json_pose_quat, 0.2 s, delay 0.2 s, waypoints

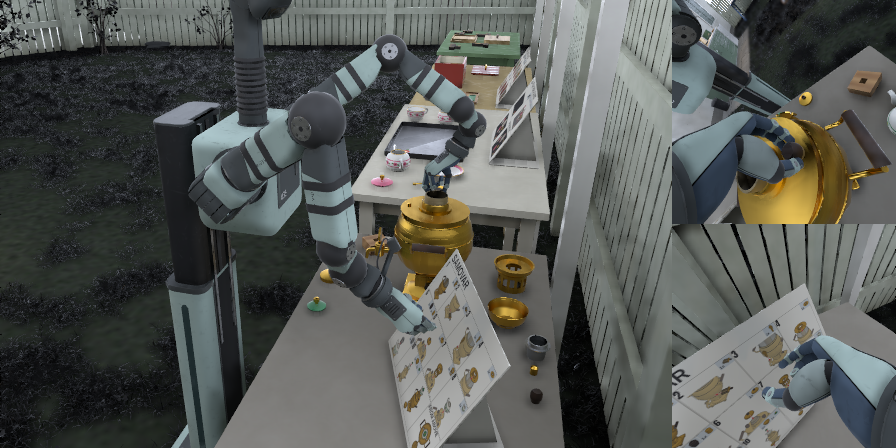R 474 -189 932, 36 73 -58, 70 -62 -35, 20, tips 12 17 104, 13 62 105, 5 37 62, -8 33 56. L 432 347 975, 12 5 -99, 92 37 13, 19, tips 13 -24 104, 20 -55 105, 5 -55 104, -8 -34 52. Base. Camera 570 -1180 1611, -24 87 -44, 96 27 0
{"right": {"position": [0.474, -0.189, 0.932], "rotation": [0.322, -0.840, -0.292, -0.323], "gripper": 0.020, "thumb": [0.012, 0.017, 0.104], "index": [0.013, 0.062, 0.105], "middle": [0.005, 0.037, 0.062], "ring": [-0.008, 0.033, 0.056]}, "left": {"position": [0.432, 0.347, 0.975], "rotation": [0.035, 0.560, 0.826, 0.056], "gripper": 0.019, "thumb": [0.013, -0.024, 0.104], "index": [0.020, -0.055, 0.105], "middle": [0.005, -0.055, 0.104], "ring": [-0.008, -0.034, 0.052]}, "base": [0.000, 0.000, 0.000]}

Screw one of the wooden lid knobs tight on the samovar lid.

{"right": {"position": [0.474, -0.189, 0.931], "rotation": [0.320, -0.839, -0.299, -0.323], "thumb": [0.012, 0.016, 0.104]}, "left": {"position": [0.431, 0.347, 0.975], "rotation": [0.050, 0.747, 0.661, 0.045], "gripper": 0.004, "thumb": [0.016, -0.051, 0.093], "index": [0.018, -0.040, 0.100], "middle": [0.005, -0.042, 0.099], "ring": [-0.008, -0.034, 0.049]}}
